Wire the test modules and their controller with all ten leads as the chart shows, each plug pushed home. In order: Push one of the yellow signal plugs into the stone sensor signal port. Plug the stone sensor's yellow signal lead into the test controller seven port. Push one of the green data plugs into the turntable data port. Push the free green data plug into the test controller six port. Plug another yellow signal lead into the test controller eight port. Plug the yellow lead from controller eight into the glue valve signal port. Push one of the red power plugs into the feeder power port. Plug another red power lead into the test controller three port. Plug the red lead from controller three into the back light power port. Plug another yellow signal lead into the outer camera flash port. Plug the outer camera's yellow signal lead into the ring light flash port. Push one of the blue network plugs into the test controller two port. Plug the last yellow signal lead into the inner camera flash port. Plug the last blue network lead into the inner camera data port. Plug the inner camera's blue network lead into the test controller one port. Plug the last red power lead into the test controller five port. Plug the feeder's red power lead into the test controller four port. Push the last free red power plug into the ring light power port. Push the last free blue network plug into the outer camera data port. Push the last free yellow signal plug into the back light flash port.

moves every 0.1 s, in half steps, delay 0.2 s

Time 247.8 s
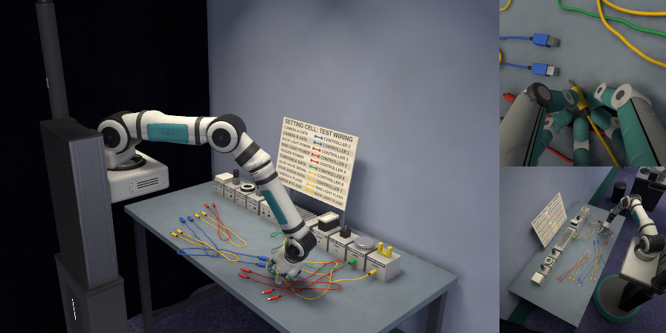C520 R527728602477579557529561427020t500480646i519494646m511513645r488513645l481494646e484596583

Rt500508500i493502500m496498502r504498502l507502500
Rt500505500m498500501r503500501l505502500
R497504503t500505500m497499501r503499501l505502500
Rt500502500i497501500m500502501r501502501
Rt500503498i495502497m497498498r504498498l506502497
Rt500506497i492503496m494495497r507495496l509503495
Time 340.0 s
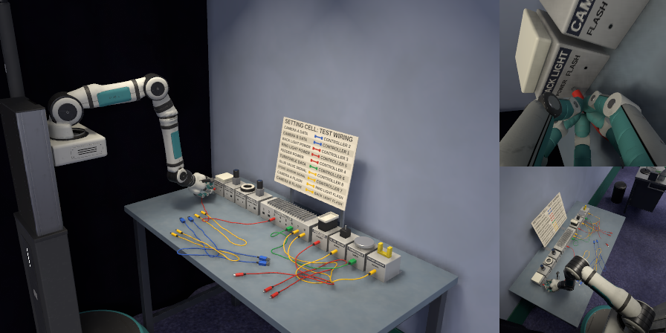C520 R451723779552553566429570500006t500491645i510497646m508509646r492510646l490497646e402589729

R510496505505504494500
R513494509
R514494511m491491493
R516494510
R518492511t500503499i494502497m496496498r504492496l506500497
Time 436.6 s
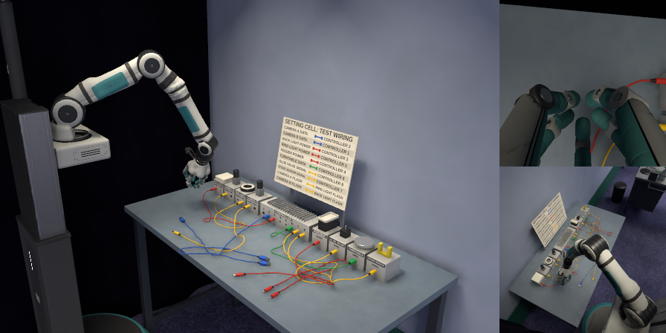C520 R437701746466584542591541491021t500481647i517495647m511515646r489515647l483495647e407562703

B500450500
B500446500
B500442500
B500438500
B500434499
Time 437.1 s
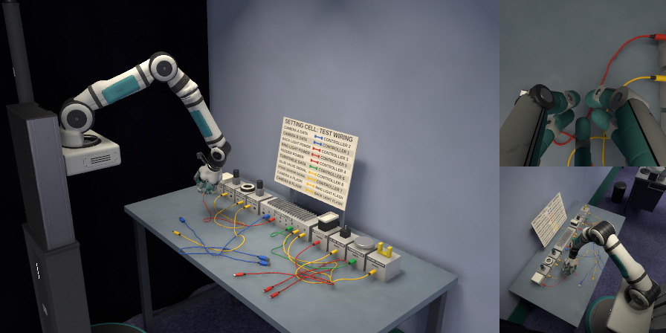C520 R452701726466584542591541491021t500481647i517495647m511515646r489515647l483495647e422562684

B500432499
B500430500
B500428500
B499426500
R499498498 B499426500
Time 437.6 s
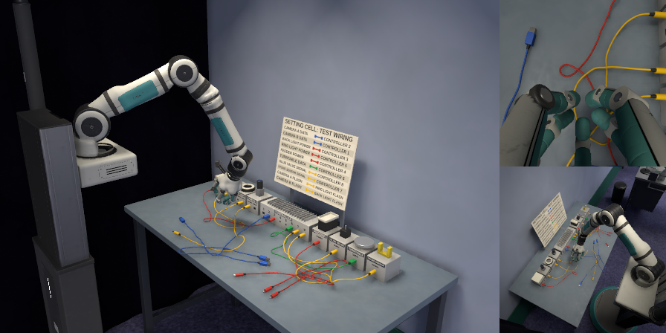C520 R474701699466584542591541491021t500481647i517495647m511515646r489515647l483495647e444562656

B500426500
B500426499
B500426499
B500427500
B500429500
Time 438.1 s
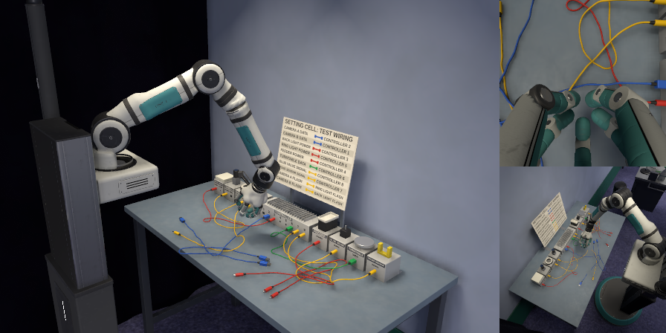C520 R499701668466584542591541491021t500481647i517495647m511515646r489515647l483495647e469562625

B500432500
B500434500
B500437500
B500441499
B500445499
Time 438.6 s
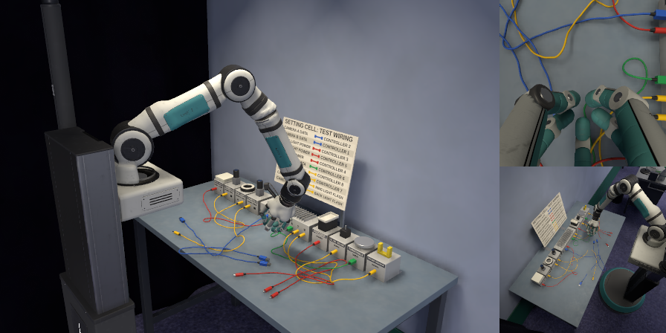C520 R523701638466584542591541491021t500481647i517495647m511515646r489515647l483495647e492562596

B500449500
B500453500
B499458500
B499464500
B500470500
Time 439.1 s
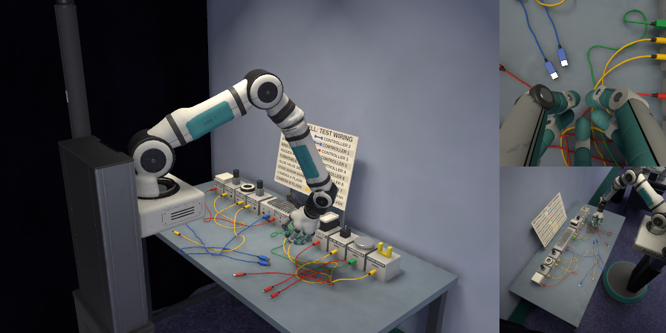C520 R541701616466584543591541491021t500481647i517495647m511515646r489515647l483495647e510562573

B500475500
B500481500
B500487500
B500493500
hold
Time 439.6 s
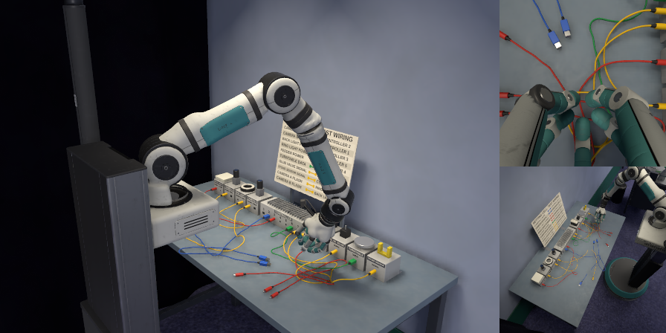C520 R550701603466584543591541491021t500481647i517495647m511515646r489515647l483495647e520562561

hold
hold
hold
hold
R496496499498488501500
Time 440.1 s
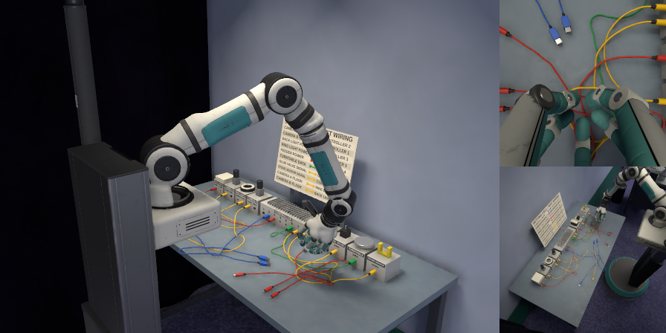C520 R551701602466584542591541491021t500481647i517495647m511515646r489515647l483495647e521562560

R490494503497474503500
R483494513497458503500
R472496519495448504500
R466500525492442502500
R462502526492442502500
